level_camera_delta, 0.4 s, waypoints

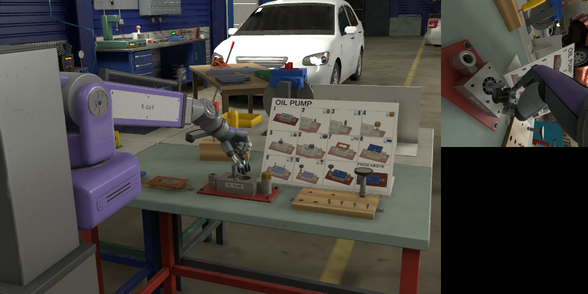R 57 464 1481, 45 87 -20, 39 0 92, 11, tips 15 25 122, 15 70 123, 7 33 70, -8 29 64, -17 31 57. Base. Camera 563, -1 27 96, 100 3 0

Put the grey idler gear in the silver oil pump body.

R500503500500500501489t502521492i503480495m500500500r500500499l501500501 B500500500
